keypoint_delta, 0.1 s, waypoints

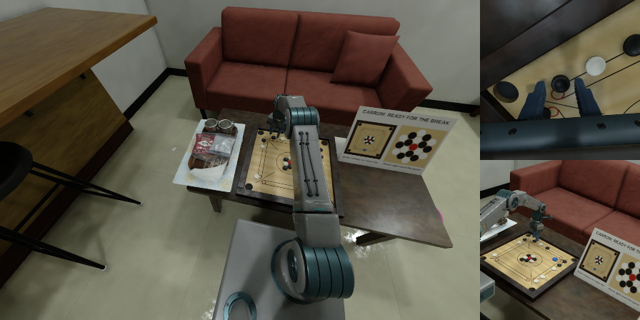R 209 738 714, 0 100 -1, 79 0 -62, 38. Base. Camera 1264, 0 82 58, 100 0 0

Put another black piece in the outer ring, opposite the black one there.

R501516500500501500500501500 B500500500
